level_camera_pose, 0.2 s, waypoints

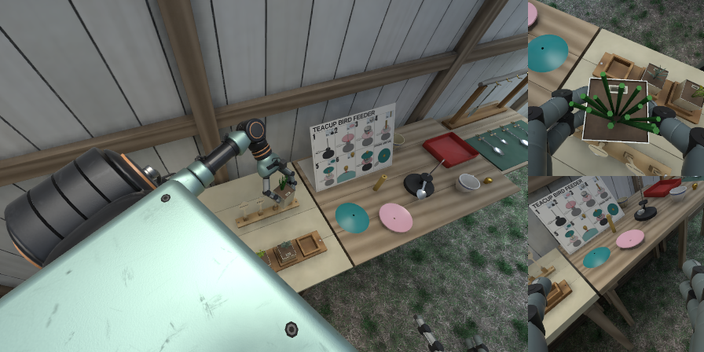R 427 644 12, 16 37 91, 92 29 -28, 126, tips 0 -75 146, 12 74 147, -12 74 147. L 67 654 400, 46 77 -44, -70 0 -72, 46, tips 0 32 145, 12 -30 146, -12 -31 146. Base. Camera 882, 0 81 58, 100 0 0
R607661253516537591592529472126t500500500i500500500m500500500 L517664350546577456430500428046t500500500i500500500m500500500 B500500500

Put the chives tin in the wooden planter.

R607661253516537591592529473126 L525672345537577449419500442031t500474492i500521494m500521494
